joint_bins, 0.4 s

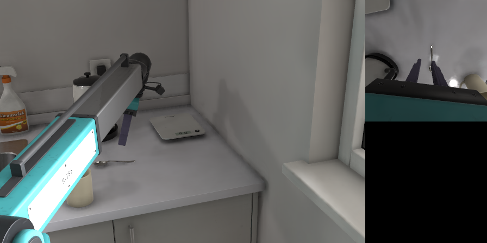R joints -60 93 350 15 -94 77, 415 786 82, -24 12 -96, -27 -96 -5, 34. Torso joints 680. Camera 173 -689 756, 27 88 -38, 95 -30 -2

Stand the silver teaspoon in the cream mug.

127 120 130 123 121 96 67 128
